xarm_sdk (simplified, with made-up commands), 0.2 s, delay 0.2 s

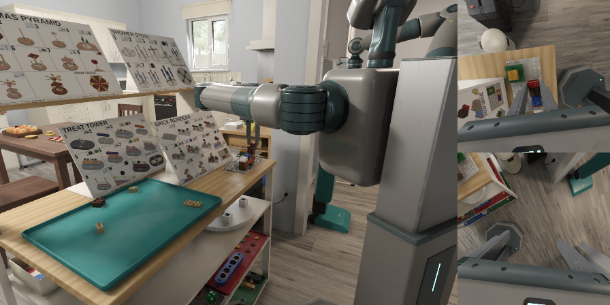R 460 -390 305, 0 0 -100, 0 -100 0, 128. L 668 24 115, 3 -3 -100, -80 -60 0, 31. Base. Camera -431 671 458, 87 -40 -30, -42 -91 -1
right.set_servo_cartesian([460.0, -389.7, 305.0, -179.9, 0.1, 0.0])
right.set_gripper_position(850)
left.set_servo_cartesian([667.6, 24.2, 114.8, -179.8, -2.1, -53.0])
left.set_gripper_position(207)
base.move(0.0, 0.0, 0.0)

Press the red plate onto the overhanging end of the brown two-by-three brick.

right.set_servo_cartesian([460.2, -389.7, 304.7, -179.9, 0.1, 0.0])
left.set_servo_cartesian([667.2, 24.7, 112.2, -179.8, -2.1, -53.0])
left.set_gripper_position(143)
